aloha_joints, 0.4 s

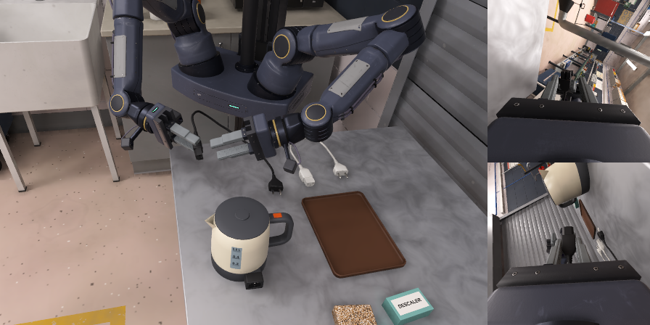R joints -18 63 -9 84 98 64 143, 547 154 125, 12 99 -8, -32 -4 -95, 26. L joints 64 46 56 99 27 37 -2, 548 219 138, 50 -80 -32, 41 -11 90, 40. Torso joints 504. Camera 1094 533 648, -69 -32 -66, -46 89 5
[1.109, 0.808, 0.971, 1.731, 0.468, 0.639, -0.030, 0.37, -0.322, 1.094, -0.149, 1.472, 1.708, 1.122, 2.502, 0.23, 0.504]

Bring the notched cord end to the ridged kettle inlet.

[0.837, 0.745, 0.764, 1.296, 0.125, 1.161, 0.062, 0.49, -0.502, 1.008, -0.272, 1.523, 1.586, 0.937, 2.291, 0.00, 0.504]
